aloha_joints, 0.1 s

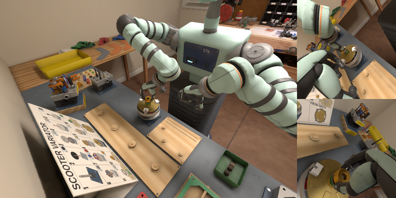R joints 116 34 -99 111 -129 123 -57, 417 -79 137, 0 0 -100, 35 -94 0, 26, tips 12 20 104, 20 58 105, 6 59 106. L joints 60 57 -24 118 135 -104 11, 405 136 220, 0 0 -100, 0 100 0, 28, tips 13 -11 91, 13 -68 92, 5 -37 62. Torso joints 230. Base. Camera 770 292 580, -52 -54 -66, -70 71 -4
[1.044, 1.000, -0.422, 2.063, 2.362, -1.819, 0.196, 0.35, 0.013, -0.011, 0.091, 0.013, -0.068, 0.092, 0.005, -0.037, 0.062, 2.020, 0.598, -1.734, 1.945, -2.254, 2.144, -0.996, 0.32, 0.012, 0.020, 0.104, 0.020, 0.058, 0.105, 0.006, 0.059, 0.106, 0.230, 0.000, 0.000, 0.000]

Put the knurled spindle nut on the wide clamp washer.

[1.042, 1.001, -0.420, 2.065, 2.363, -1.818, 0.196, 0.35, 0.013, -0.011, 0.091, 0.013, -0.068, 0.092, 0.005, -0.036, 0.062, 1.951, 0.557, -1.684, 1.751, -2.142, 2.310, -0.791, 0.14, 0.015, 0.041, 0.098, 0.018, 0.048, 0.102, 0.005, 0.047, 0.101, 0.230, 0.000, 0.000, 0.000]
